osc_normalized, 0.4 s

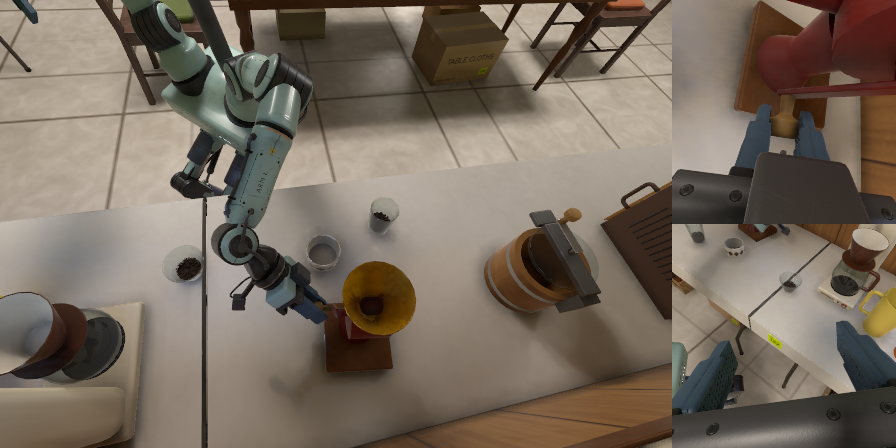R 271 -46 363, 17 82 -55, 97 -4 25, 94. L 307 679 75, -8 73 -68, 70 52 48, 26. Camera 426 744 697, -43 -21 -88, -55 83 8

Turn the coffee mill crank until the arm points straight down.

[0.000, 0.000, 0.000, 0.000, 0.000, 0.000, -1.00, 0.098, 0.075, -0.027, 0.000, 0.000, 0.000, 0.50]
